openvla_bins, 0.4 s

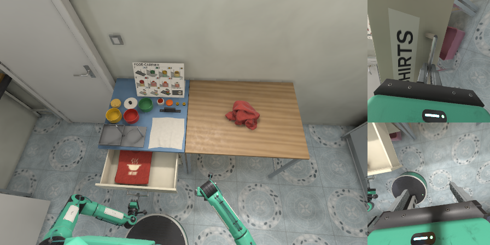R 136 437 1196, 5 45 89, 100 4 -7, 110. L -350 559 1513, 7 -56 83, 1 83 56, 10. Base. Camera 1625, -5 -45 -89

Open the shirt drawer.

128 128 128 128 128 128 255 127 135 124 128 128 128 1 128 128 128
